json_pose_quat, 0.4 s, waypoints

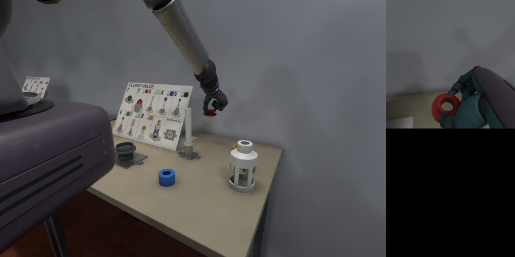R 764 -95 1016, 34 37 -87, 73 -68 0, 18, tips 15 24 124, 15 70 125, 6 44 64, -10 41 57, -22 41 51. Base. Camera -38 -246 1204, 91 26 -32, 28 -96 0
{"arm": {"position": [0.764, -0.095, 1.016], "rotation": [0.103, -0.885, -0.386, -0.238], "gripper": 0.018, "thumb": [0.015, 0.024, 0.124], "index": [0.015, 0.070, 0.125], "middle": [0.006, 0.044, 0.064], "ring": [-0.010, 0.041, 0.057], "little": [-0.022, 0.041, 0.051]}, "base": [0.000, 0.000, 0.000]}

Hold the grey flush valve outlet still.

{"arm": {"position": [0.692, -0.012, 1.065], "rotation": [0.132, -0.828, -0.499, -0.219], "gripper": 0.004, "thumb": [0.016, 0.033, 0.122], "index": [0.017, 0.061, 0.123], "middle": [0.006, 0.045, 0.063], "ring": [-0.011, 0.042, 0.056], "little": [-0.022, 0.042, 0.050]}}
